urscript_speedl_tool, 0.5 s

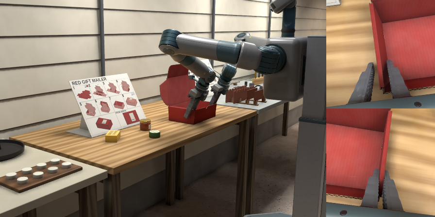R 285 486 2318, -36 90 26, 58 0 81, 8. L 140 485 2119, -35 90 25, 58 0 81, 28. Base. Camera 534, 0 21 98, 100 0 0

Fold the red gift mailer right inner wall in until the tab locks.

speedl(in_tool([0.000, 0.000, 0.000, 0.00, 0.00, 0.00]), a=5) # right
rq_move(255) # right
speedl(in_tool([0.032, 0.002, -0.065, 0.00, 0.00, 0.00]), a=5) # left
rq_move(198) # left
set_base([0.000, 0.000, 0.000])
